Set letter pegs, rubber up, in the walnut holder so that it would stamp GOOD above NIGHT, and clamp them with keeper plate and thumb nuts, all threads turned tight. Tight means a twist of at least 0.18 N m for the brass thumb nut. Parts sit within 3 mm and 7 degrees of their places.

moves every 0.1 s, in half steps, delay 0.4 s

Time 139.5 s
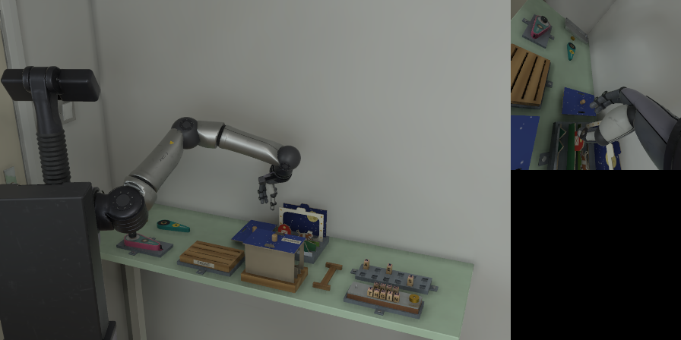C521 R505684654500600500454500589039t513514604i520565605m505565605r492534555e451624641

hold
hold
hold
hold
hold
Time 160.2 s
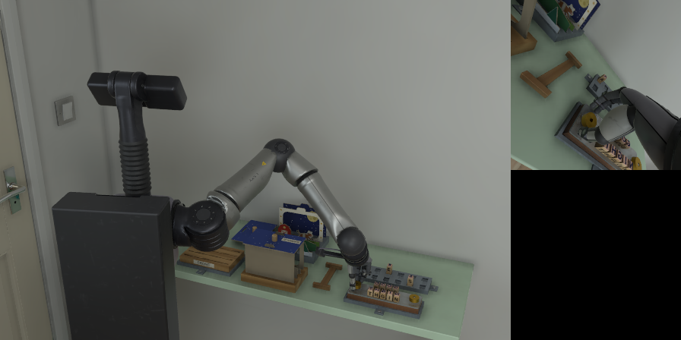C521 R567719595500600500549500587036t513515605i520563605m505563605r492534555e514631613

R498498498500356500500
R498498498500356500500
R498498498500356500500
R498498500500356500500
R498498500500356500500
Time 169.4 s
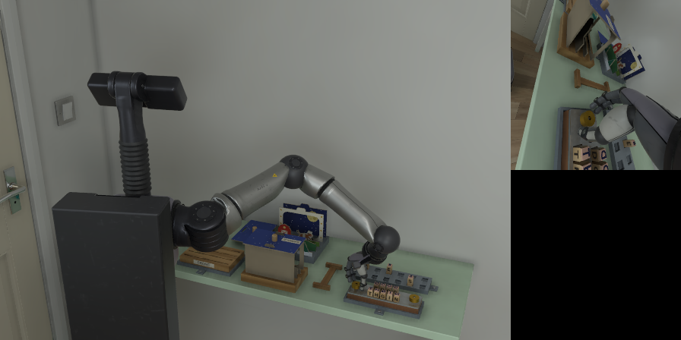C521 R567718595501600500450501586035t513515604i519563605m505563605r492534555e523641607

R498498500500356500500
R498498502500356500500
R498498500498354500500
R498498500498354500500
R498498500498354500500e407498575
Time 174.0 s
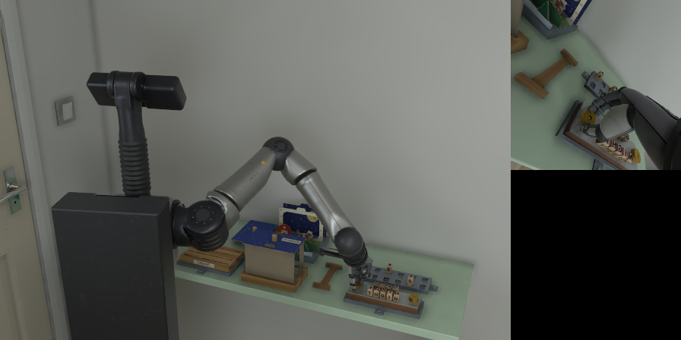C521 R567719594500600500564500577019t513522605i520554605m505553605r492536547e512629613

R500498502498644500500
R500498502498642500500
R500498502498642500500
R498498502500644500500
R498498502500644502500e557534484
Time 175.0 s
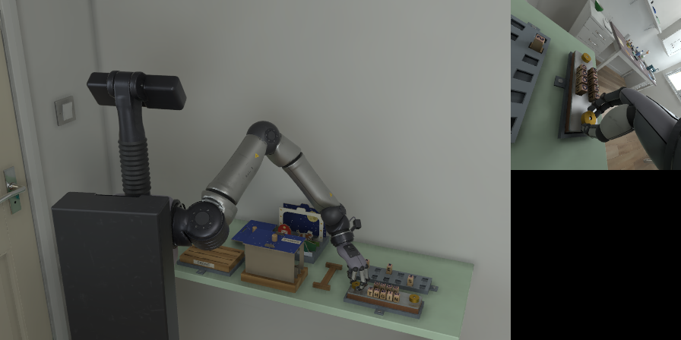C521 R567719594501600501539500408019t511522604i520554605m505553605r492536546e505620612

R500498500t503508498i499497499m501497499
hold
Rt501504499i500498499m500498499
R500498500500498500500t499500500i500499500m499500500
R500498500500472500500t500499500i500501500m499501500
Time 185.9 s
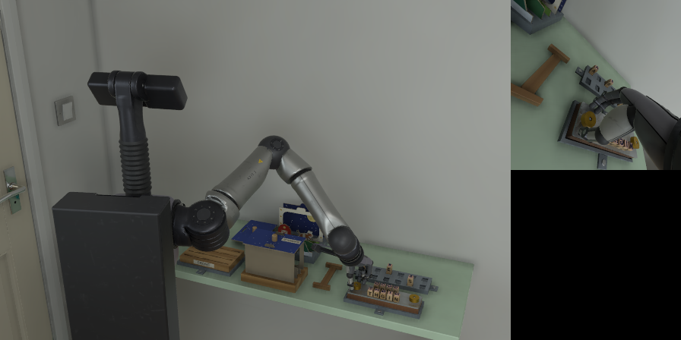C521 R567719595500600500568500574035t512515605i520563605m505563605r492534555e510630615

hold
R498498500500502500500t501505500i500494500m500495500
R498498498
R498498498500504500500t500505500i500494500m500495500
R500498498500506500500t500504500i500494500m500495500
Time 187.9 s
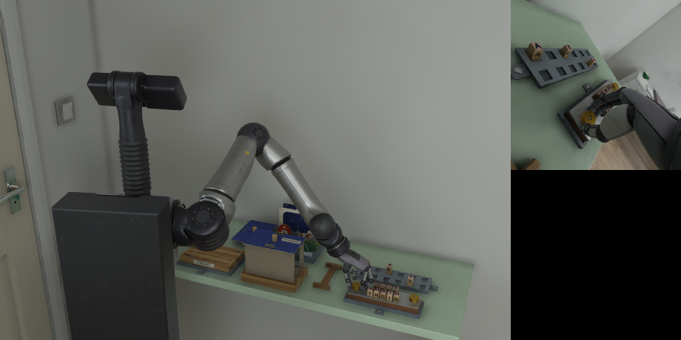C521 R567719594500600500597500476018t512522604i520554606m505553605r492534551e497622619

R498498500500542500500r500501499
R498498500500550500500
R496496499500538502500
hold
Rr500501499
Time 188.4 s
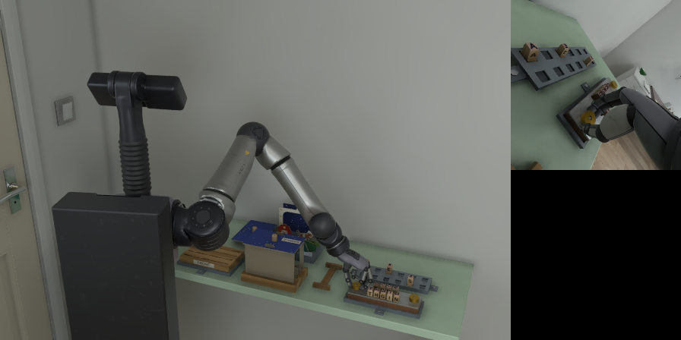C521 R567719594501600500596499473018t512523604i520553606m504553605r492534549e497621619

R498498500500502500500
hold
R498498500500504498500
R498496500500528498500
R498496500500550500500
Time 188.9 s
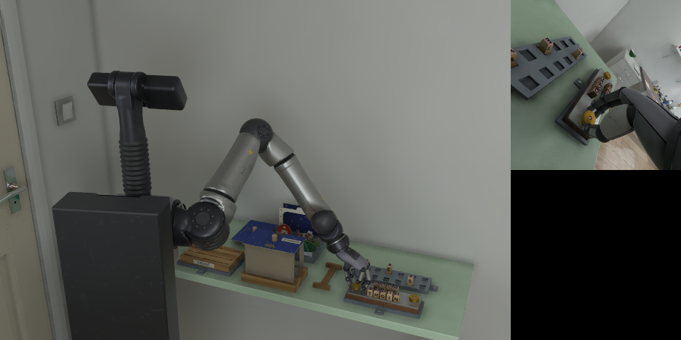C521 R567719594500600500587500451018t511523604i520553606m504553605r492535547e499618615

R498498502500548500500
R496498499t506518494r499501500
hold
hold
hold
hold
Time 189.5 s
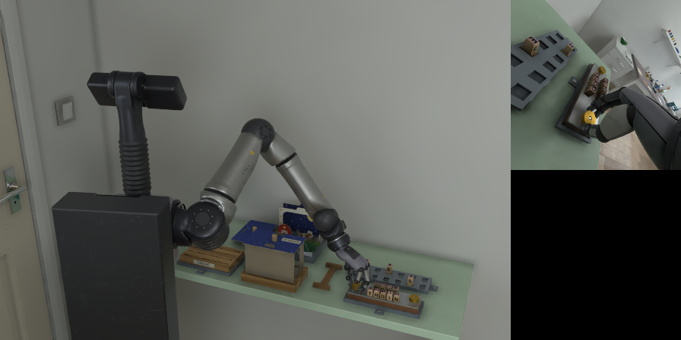C521 R567719594501600500576500435018t511523604i520553606m504553605r492536547e500617613

R498496500500528500500e518498486
R498496500500550500500
R498498502502550500500
hold
hold
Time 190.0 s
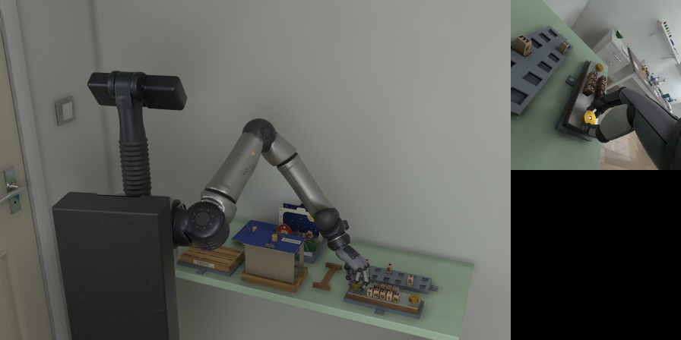C521 R567719594501600500573500432018t512523604i520553606m504553605r491537547e501618613

R496496499500504500500
hold
hold
hold
R498496500500528500500t507519495
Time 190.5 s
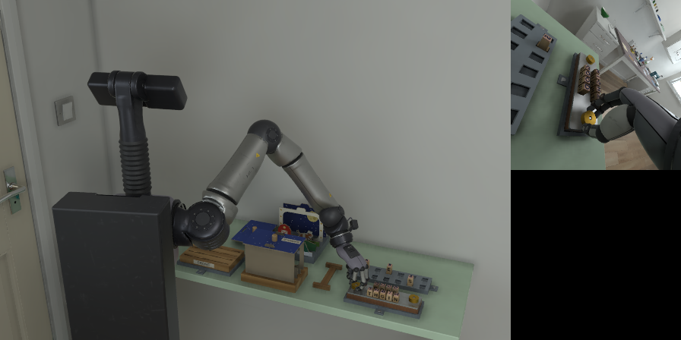C521 R567719594500600500555500416018t511523604i521553606m504553605r491537547e504618611

R498498500500550500500
R498498500500550500500
hold
Rt509519494i497488496m500494498
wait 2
R500498500500520500500
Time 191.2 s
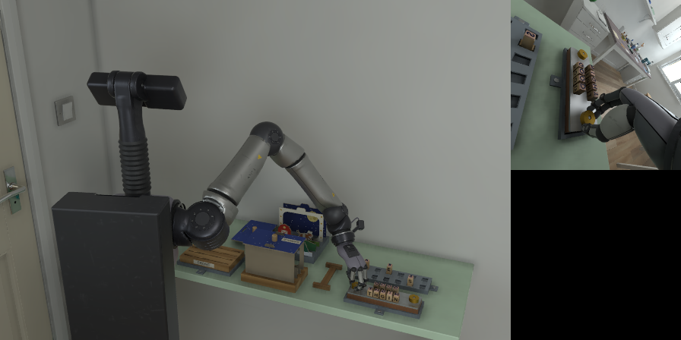C521 R566719594500600500537500407017t510523604i521553606m504552605r491537547e506619611

R498498502500538500500
R498498502500536500500
hold
Rt511519494i498487495
R500498500502504500500
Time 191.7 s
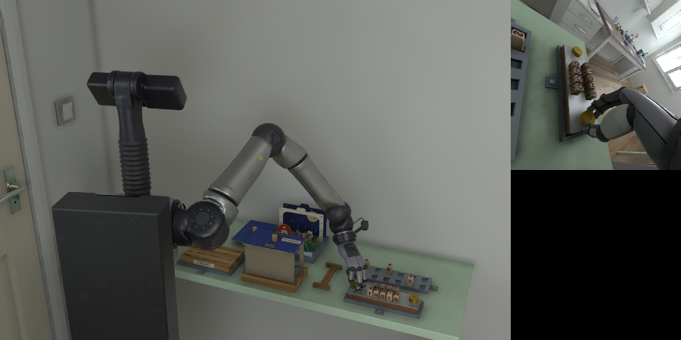C521 R566719594500600500528500404017t510523604i520553606m504552605r491537547e507620611

hold
hold
Rt512519493
Rt507510498i499493498m500497499
Rt499500500i500500501m500499500
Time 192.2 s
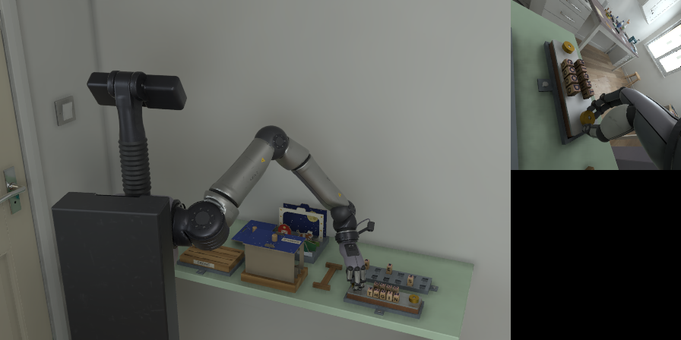C521 R566719594500600500516500401017t509523604i520553606m504552605r491537547e508622611

Rt500498500i500502500m500502500
Rt501497500i499503500m500503500
Rt502497500i500504499m500504500
Rt502493500i500508500m500509500r500499502
Rt502486500i500515500m500516500r500499504
Rt502485500i500517500m501518500r500499504
Rt502489500r500499505
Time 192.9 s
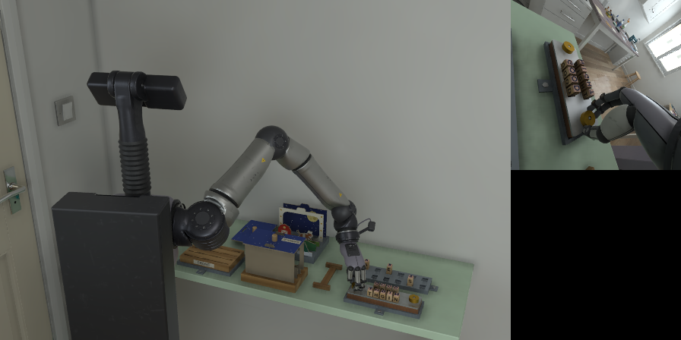C521 R566719594500600500516500401021t508521604i521555606m504553605r491537547e509622610

hold
Rr501499504
R498496500m500501500
hold
hold
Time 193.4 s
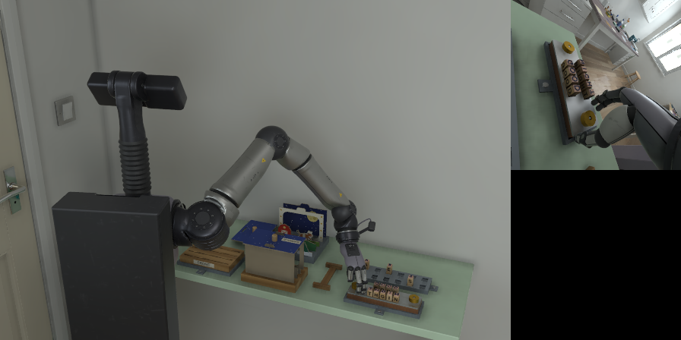C521 R567719594500600500515500401053t511506605i520572606m505572605r491535551e509622610

R498486500
R498466500
R498436500e480462481
R498406500e470446471
R498384500e461438464
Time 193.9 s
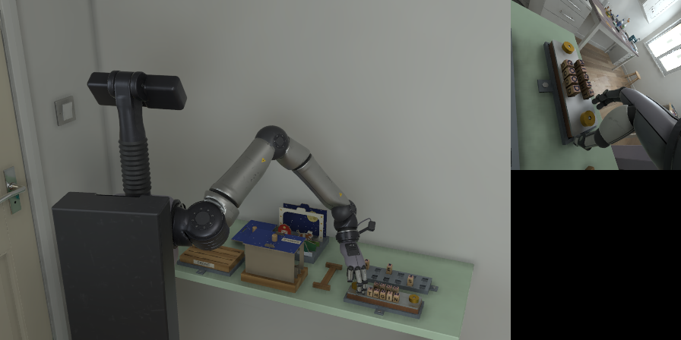C521 R566719594500600500515500401060t512503604i520576606m505575605r492534555e509621610

R496374499e457440463
R496384499e460448468
R498406500e469462474
R498436498e481476483
R498466500e490490491
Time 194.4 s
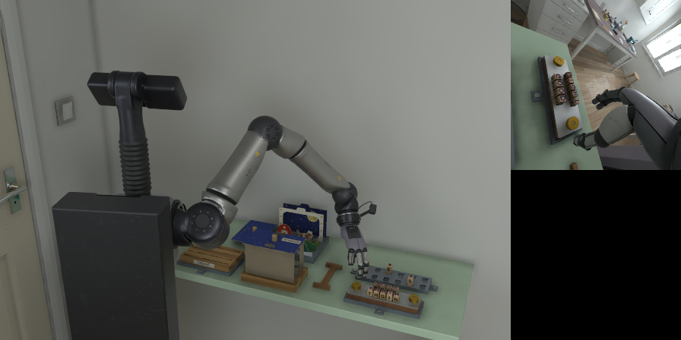C521 R567706594500600501515501401060t512503604i520576606m505575605r492534555e504614606

R498484500e497496497
hold
hold
hold
hold
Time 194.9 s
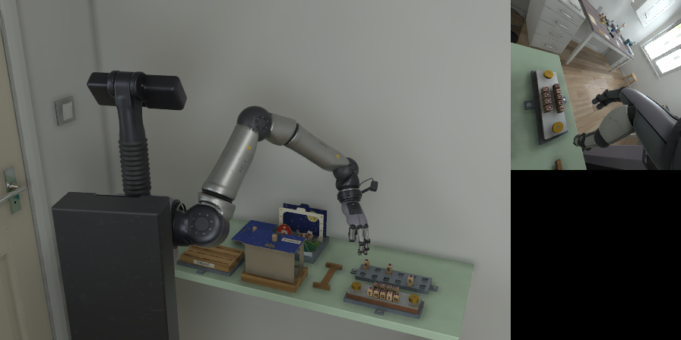C521 R566688594500600501515501401060t512503604i520576606m505575605r492534555e498606601

hold
R498500502
hold
hold
hold
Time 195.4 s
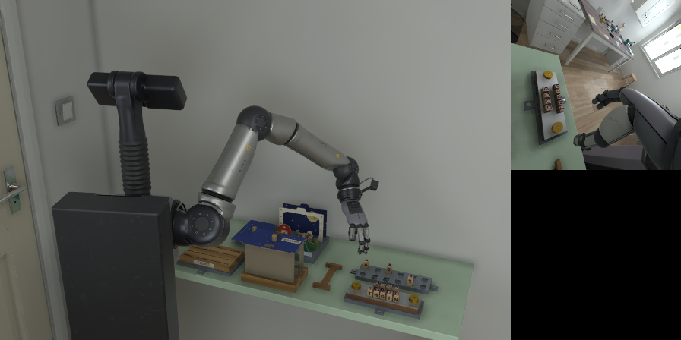C521 R566687594500600501515501401060t512503604i520576606m505575605r492534555e498606601

hold
hold
hold
hold
hold
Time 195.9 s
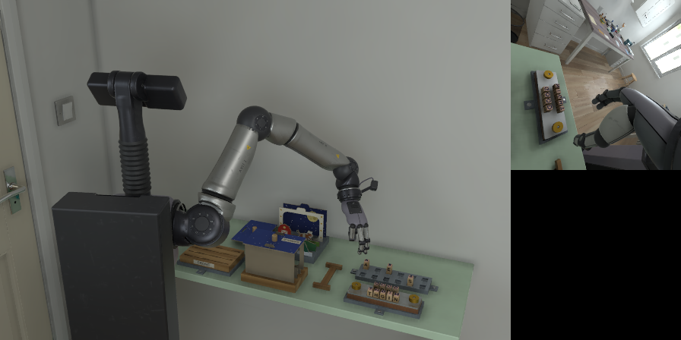C521 R566688594500600501515501401060t512503604i520576606m505575605r492534555e498606601

done
